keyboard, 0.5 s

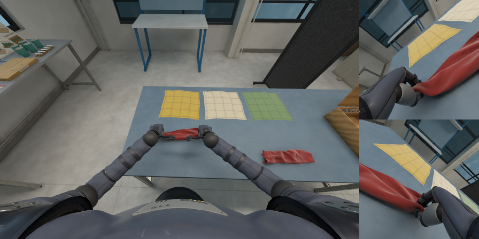R 134 690 366, 0 100 9, 2 -9 100, 0, tips 16 43 122, 21 58 125, 4 58 125, -13 54 122, -27 56 109. L -119 691 373, 1 100 9, -2 9 -100, 0, tips 16 -42 122, 21 -57 125, 4 -57 124, -12 -53 122, -27 -55 109. Base. Head 0 54. Camera 715, 0 81 58, 100 0 0

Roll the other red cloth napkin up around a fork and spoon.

R> r30 s13 i4 x1 little 0 -2 0 L> a2 r30 s18 i4 little 0 1 0
